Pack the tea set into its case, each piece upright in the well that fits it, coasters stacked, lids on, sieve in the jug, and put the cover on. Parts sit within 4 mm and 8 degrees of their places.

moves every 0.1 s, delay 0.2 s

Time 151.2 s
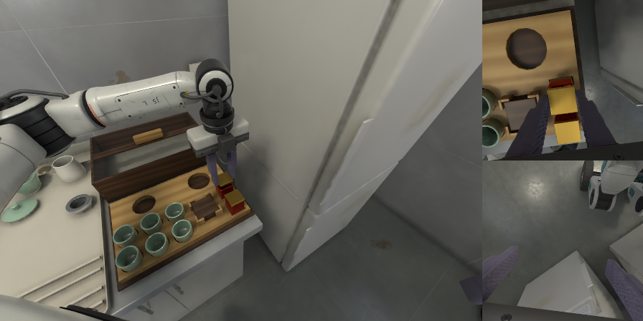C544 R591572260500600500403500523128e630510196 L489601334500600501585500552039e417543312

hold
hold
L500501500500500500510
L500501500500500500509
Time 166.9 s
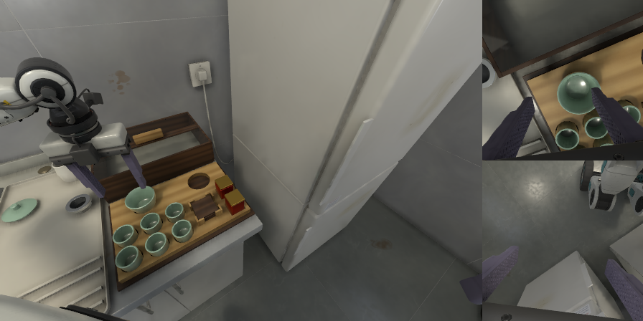C544 R591572260500600500403500523128e630510196 L421595322499600501595501530085e369539266

L448498499500498500500
L448499499500498500472
L447500498
L447501498500498501500
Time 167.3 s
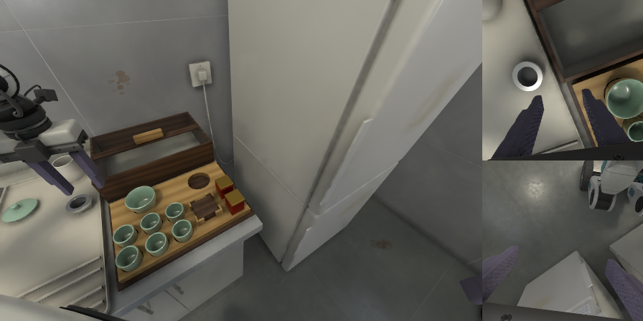C544 R591572260500600500403500523128e630511196 L398594321500600500594500533040e365534252

L448505498e498497485
L449511499500498501500
L450515499
L450517498500498500500
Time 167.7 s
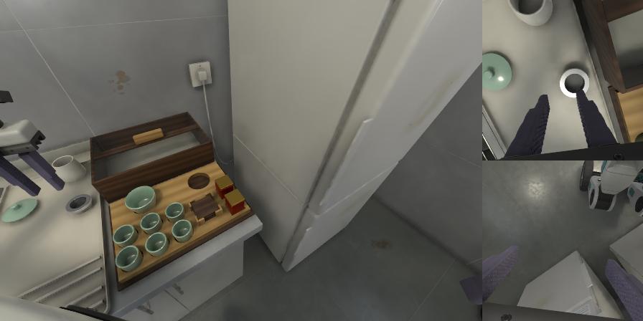C544 R591572260500600500403500523128e630511196 L375595320500600500594500535040e365532245

L453516498
L457515499500499501500
L466512499500499501500
L477508500
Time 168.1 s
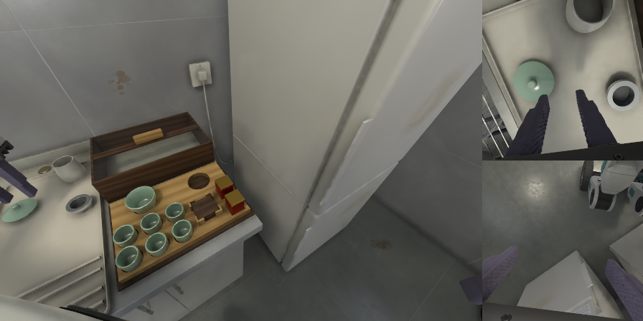C544 R591572260500600500403500523128e630511196 L354602319500600500593500537040e365531245

L488504500
hold
L499500500
hold
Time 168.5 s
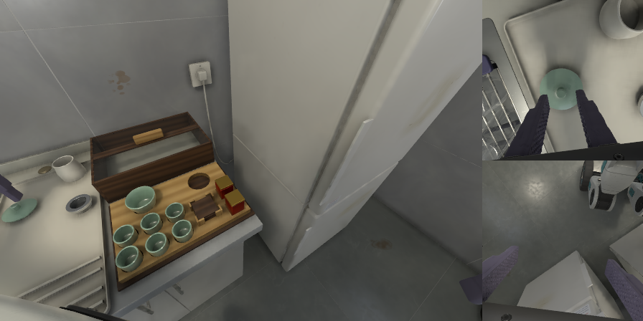C544 R591572260500600500403500523128e630511196 L345605318500600499593500538040e365532246

hold
L500503501501499500500
L500508501
L500513501
L500516501
